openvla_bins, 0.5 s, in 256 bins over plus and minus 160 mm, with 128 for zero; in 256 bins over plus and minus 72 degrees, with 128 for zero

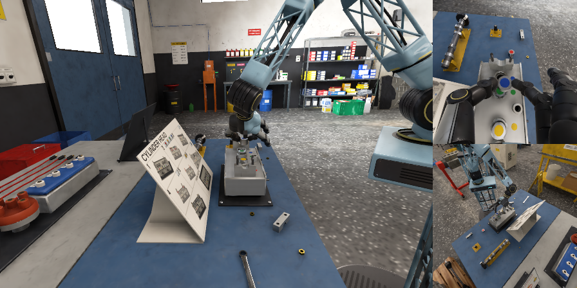R 114 -26 913, 10 42 90, 99 -4 -9, 26, tips 0 -26 176, 30 95 176, 0 24 178, -30 95 176. Base. Camera 465, -3 -94 -33

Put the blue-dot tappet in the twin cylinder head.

124 137 156 128 134 130 20 128 128 128 128 128 128 128 128 128 128 128 128 128 128 128
